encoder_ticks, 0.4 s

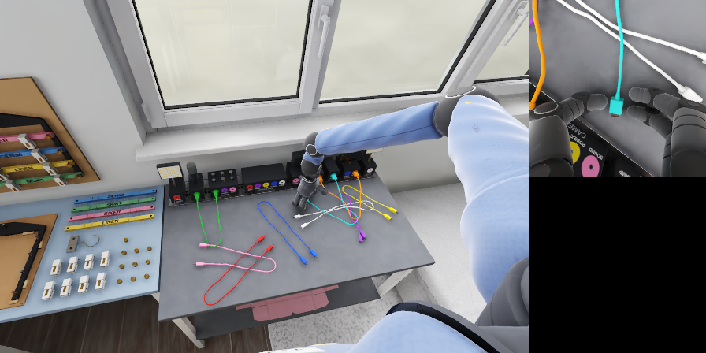R joints 73 44 -115 83 -53 -15 7, 745 -378 5, 6 -13 -99, -53 84 -14, 30, tips 0 -27 159, 15 26 160, -15 25 159. Torso joints 893. Base. Head -16 49. Camera 132 38 961, 63 -21 -75, -28 -96 4
2875,2552,745,2994,1450,1883,2123,30,0,-27,159,15,26,160,-15,25,159,893,0,0,2048,1863,2603

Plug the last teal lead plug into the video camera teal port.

2875,2552,745,2994,1450,1881,2124,19,0,-22,159,15,19,160,-15,20,161,892,0,0,2048,1863,2603
